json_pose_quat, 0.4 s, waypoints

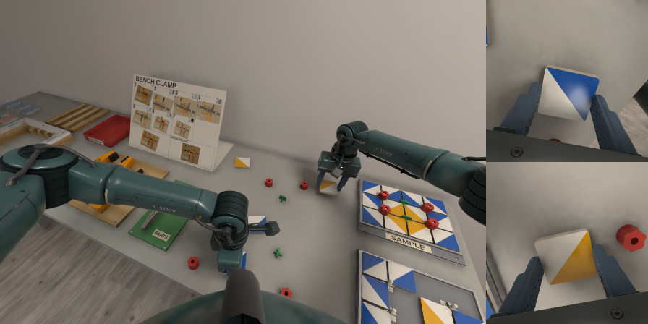R 579 -291 41, 1 1 -100, 29 96 1, 55. L 330 21 44, 0 0 -100, -99 10 0, 55. Base. Head 0 42. Camera 113 0 572, 74 0 -68, 0 -100 0
{"right": {"position": [0.579, -0.291, 0.041], "rotation": [0.004, 0.147, 0.989, 0.006], "gripper": 0.055}, "left": {"position": [0.330, 0.021, 0.044], "rotation": [0.001, 0.670, -0.742, 0.002], "gripper": 0.055}, "base": [0.000, 0.000, 0.000], "head": [-0.002, 0.741]}

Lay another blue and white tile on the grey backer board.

{"right": {"position": [0.550, -0.258, 0.116], "rotation": [0.001, 0.195, 0.981, 0.005], "gripper": 0.045}, "left": {"position": [0.358, 0.036, 0.113], "rotation": [0.002, 0.803, -0.595, -0.001], "gripper": 0.045}, "head": [-0.003, 0.740]}
